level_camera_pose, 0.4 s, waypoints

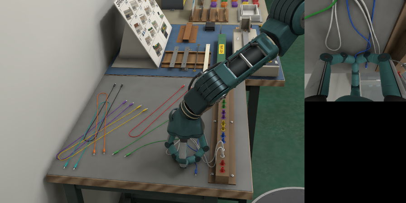R 48 678 737, -5 97 -22, 75 -11 -66, 1, tips 0 -9 136, 9 5 136, -6 3 135. Base. Camera 677, -3 54 84, 100 6 0
R512670434495597478575489434001t500500500i500500500m500500500 B500500500

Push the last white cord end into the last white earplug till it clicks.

R512670434495598479574489434000t500505498i493496495m505497496 B501500500
